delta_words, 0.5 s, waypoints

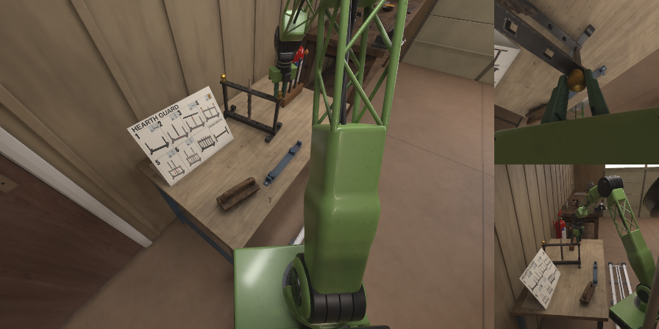R 153 504 814, 0 100 0, 93 0 36, 28. Base. Camera 1488, 0 78 62, 100 0 0

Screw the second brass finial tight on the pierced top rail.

R left 1 cw 45 close 28 B500500500
